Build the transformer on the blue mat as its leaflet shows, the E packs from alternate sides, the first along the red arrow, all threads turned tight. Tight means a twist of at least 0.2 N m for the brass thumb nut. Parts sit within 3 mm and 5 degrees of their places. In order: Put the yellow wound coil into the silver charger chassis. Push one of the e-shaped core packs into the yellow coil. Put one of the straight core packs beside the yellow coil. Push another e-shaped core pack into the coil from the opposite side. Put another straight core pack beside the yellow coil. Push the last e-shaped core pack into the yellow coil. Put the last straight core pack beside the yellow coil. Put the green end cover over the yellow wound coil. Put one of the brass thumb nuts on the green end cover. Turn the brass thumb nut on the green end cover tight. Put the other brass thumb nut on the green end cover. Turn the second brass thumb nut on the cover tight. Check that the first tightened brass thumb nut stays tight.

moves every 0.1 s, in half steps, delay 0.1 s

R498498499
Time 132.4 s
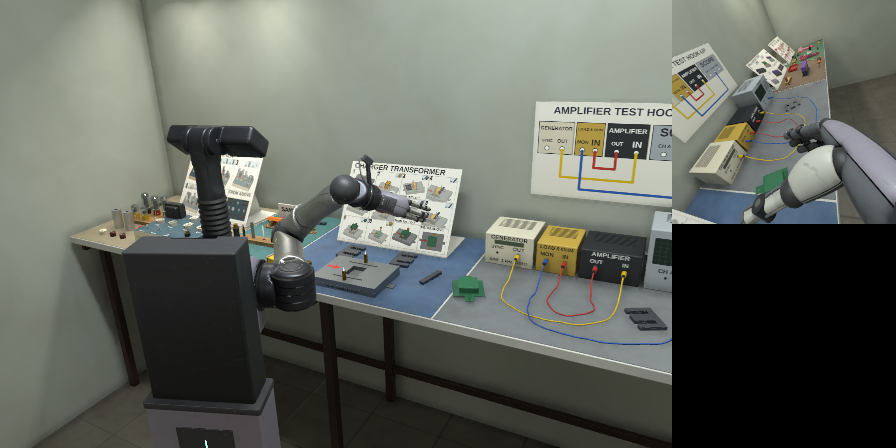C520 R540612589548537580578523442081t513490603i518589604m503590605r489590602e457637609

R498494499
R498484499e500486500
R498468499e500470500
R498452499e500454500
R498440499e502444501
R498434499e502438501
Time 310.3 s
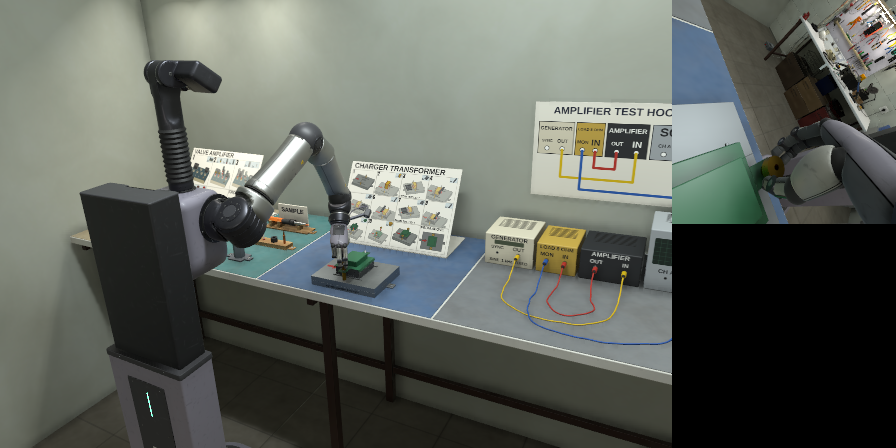C520 R495668627499600500491500400021t510521604i520555604m505556605r491536547e476570606

R498498499501364498500t501498499i500502500e424452510
R498496499500354500500t500498500m500501500
R497498501500350500500i500499500e431452490
R497498501500356500500
R496498500500362500500e417466499
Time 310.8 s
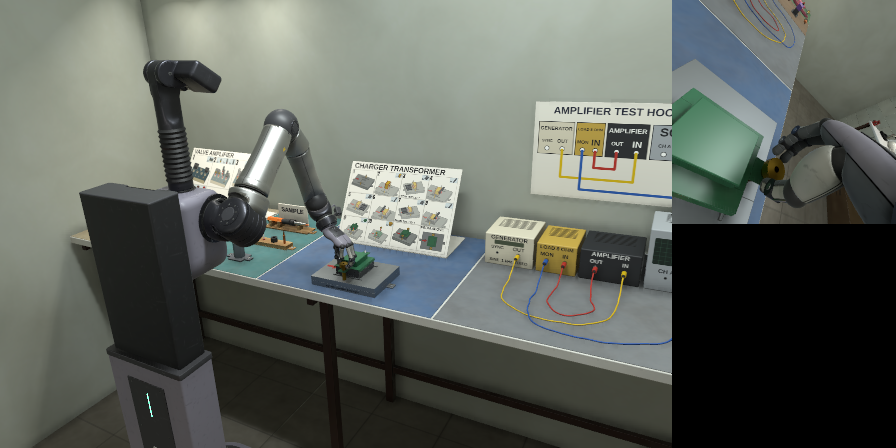C520 R496668627500600501575500434027t510518604i520557604m505559605r491536547e460561608

R496496500500374500500e414478507
R494498498497392501500e457482495
R493500495497408503500e526480465
R492502497499416504500t500502499e595478428
R496500500501412503500t501500500i500501500r500499502e645486390
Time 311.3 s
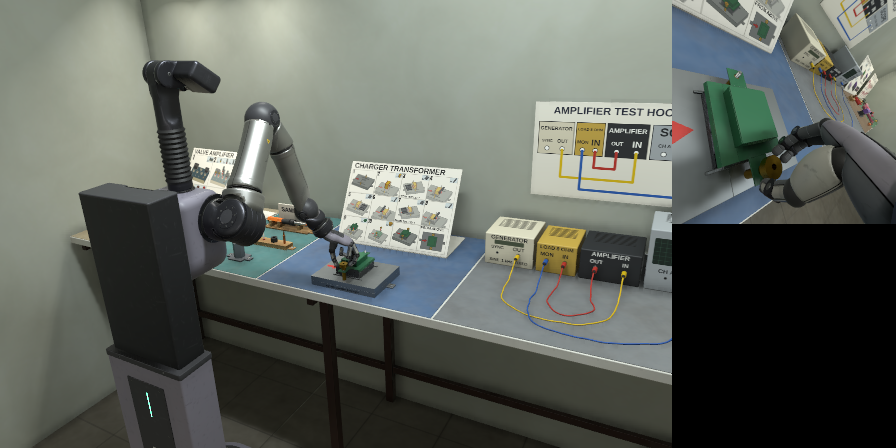C520 R495668627500600499600500508027t511518604i520556604m505558605r491536547e449556607

R497500503504394501500i500502500m500501500r500499504e675504349
R496498505504378501500t502504501i500498501m500496501r500498508e677530314
R497498503504364500500e658554296
R497498503504370500500t501505500r500499505e617566315
R496500500503406497500t501502500i500499500
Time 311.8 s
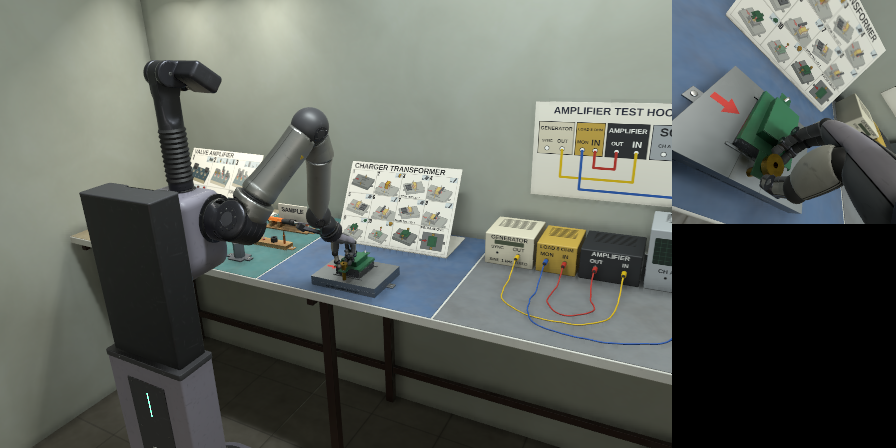C520 R495668627498600499565502576022t512522605i520556606m505556606r491534554e481557578

R496500500t501511497i499495499m500495498r500500499
Rt502522492i498489496m499490495r500500497
Rt502522492i498488496m499489495
Rt502523491i498488496m500488495r500500498
Rt503527488i498486495m500487494r500500498
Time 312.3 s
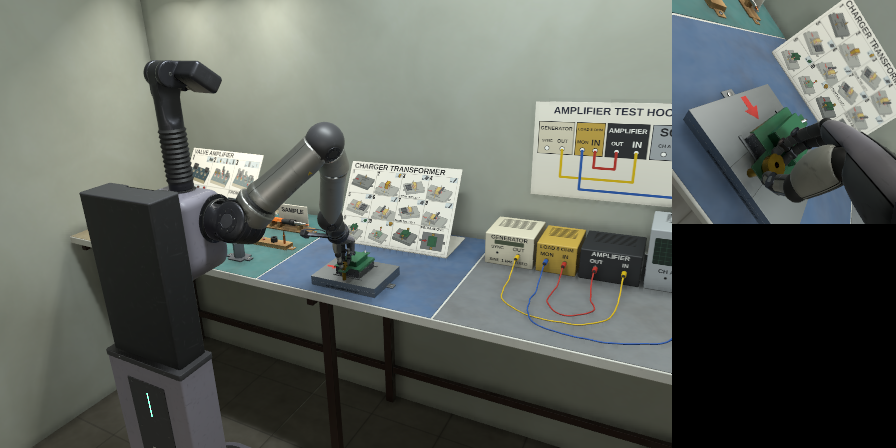C520 R495668627500600500539500592017t513525604i520555605m504554605r491534553e489563563

R499498504500532500500r500500498
R499498504500576500500r500500498
R499496504500616500500r500500498
R501496503498638499500r500501498
R502498501498646499500
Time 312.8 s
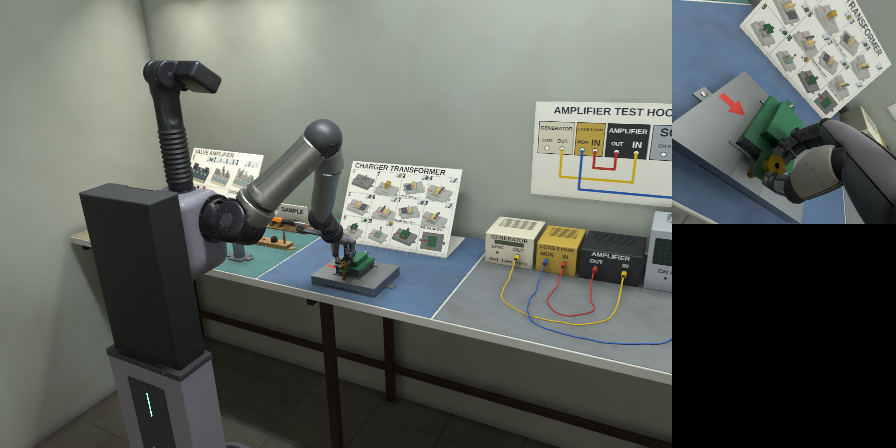C520 R495668627499600500565500576017t511525604i519554605m505554605r491534550e488562568

R502498501498648499500
R502498501499648497500t505528488i499488496r500501498
R500496500499648497500
R500496500499648497500
R501496498498648499500e501538556
